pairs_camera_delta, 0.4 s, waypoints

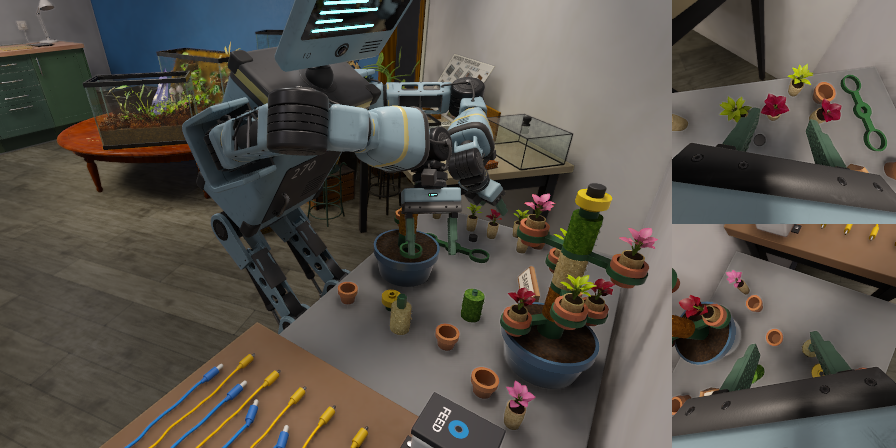R 191 51 815, 1 100 -6, -100 1 2, 69. L 447 -52 1162, 58 47 66, 50 43 -75, 64. Base. Camera 1373, -2 -86 -50

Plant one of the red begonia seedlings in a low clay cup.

R: position x=+28 y=+88 z=-40 rotation rx=-3.8 ry=-21.7 rz=-13.3 | L: position x=+4 y=+27 z=-3 rotation rx=+6.2 ry=-16.5 rz=-18.4 | base forward=+0 left=+0 turn_left=+0.0
